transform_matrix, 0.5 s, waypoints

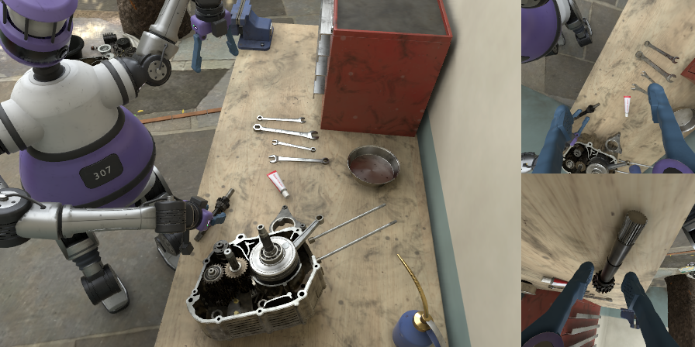R 481 170 33, -25 59 -77, -93 -38 0, 40. L 271 354 328, 0 0 -100, 0 100 0, 100. Camera 1068 -105 961, -51 38 -77, 61 79 -1
right matrix: 0.288 -0.926 -0.246 0.481 -0.711 -0.379 0.593 0.170 -0.642 0.004 -0.767 0.033; gripper: 0.040
left matrix: -1.000 -0.001 0.002 0.271 -0.001 1.000 -0.002 0.354 -0.002 -0.002 -1.000 0.328; gripper: 0.100

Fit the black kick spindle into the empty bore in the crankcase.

right matrix: 0.290 -0.926 -0.242 0.476 -0.710 -0.377 0.594 0.181 -0.641 0.000 -0.767 0.019
left matrix: -1.000 -0.002 0.002 0.271 -0.002 1.000 -0.002 0.353 -0.002 -0.002 -1.000 0.328
